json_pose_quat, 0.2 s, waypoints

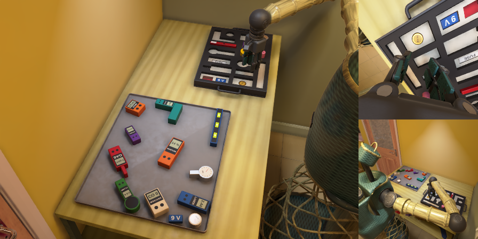R 496 -366 907, 0 0 -100, 82 -58 0, 44. Base. Camera 326 936 1899, 26 -63 -73, -93 -38 0
{"arm": {"position": [0.496, -0.366, 0.907], "rotation": [0.002, 0.888, 0.460, 0.000], "gripper": 0.044}, "base": [0.000, 0.000, 0.000]}

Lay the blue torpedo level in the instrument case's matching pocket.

{"arm": {"position": [0.504, -0.312, 0.907], "rotation": [-0.002, 0.856, 0.517, -0.001]}}
